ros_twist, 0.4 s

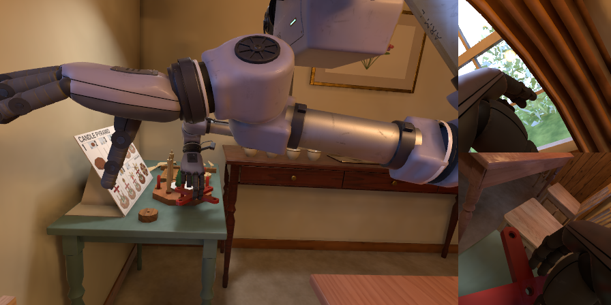R 279 -218 90, 0 0 -100, -20 98 0, 45, tips 15 16 125, 23 76 125, 5 76 125, -12 41 58, -27 38 54. L 388 334 342, 61 -1 -79, -77 -26 -58, 96, tips 15 12 123, 26 -105 124, 5 -106 125, -16 -106 122, -40 -102 103. Base. Camera 225 601 406, -6 -98 -20, -100 4 7

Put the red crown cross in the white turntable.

right_twist: {linear: {x: 0.040, y: -0.122, z: 0.186}, angular: {x: 0.00, y: 0.01, z: -0.09}}
right_gripper: {position: 0.031}
right_thumb: {thumb_x: 0.000, thumb_y: 0.000, thumb_z: 0.000}
right_index: {index_x: 0.000, index_y: 0.000, index_z: 0.000}
right_middle: {middle_x: 0.000, middle_y: 0.000, middle_z: 0.000}
right_ring: {ring_x: 0.000, ring_y: 0.003, ring_z: -0.003}
right_little: {little_x: 0.000, little_y: 0.002, little_z: -0.004}
left_twist: {linear: {x: 0.000, y: 0.000, z: 0.000}, angular: {x: 0.00, y: 0.00, z: 0.00}}
left_gripper: {position: 0.096}
left_thumb: {thumb_x: 0.000, thumb_y: 0.000, thumb_z: 0.000}
left_index: {index_x: 0.000, index_y: 0.000, index_z: 0.000}
left_middle: {middle_x: 0.000, middle_y: 0.000, middle_z: 0.000}
left_ring: {ring_x: 0.000, ring_y: 0.000, ring_z: 0.000}
left_little: {little_x: 0.000, little_y: 0.000, little_z: 0.000}
cmd_vel: {linear: {x: 0.000, y: 0.000}, angular: {z: 0.000}}
